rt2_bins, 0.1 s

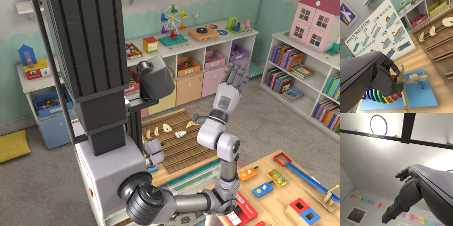R 461 -76 855, 87 49 4, -3 -3 100, 96, tips 15 -12 123, 26 105 124, 5 106 125, -16 106 122, -40 102 103. L 295 366 106, -1 5 -100, 22 -97 -5, 14, tips 15 -26 124, 22 -66 126, 5 -44 71, -11 -41 63, -27 -38 58. Base. Camera -152 -683 1388, 39 66 -64, 87 -50 2

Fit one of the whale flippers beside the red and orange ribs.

0 128 128 128 128 128 128 0 128 128 128 128 128 128 128 128 128 128 128 128 128 128 128 128 128 134 128 128 128 219 128 128 128 128 128 128 128 128 129 128 129 129 128 128 128 128 128 128
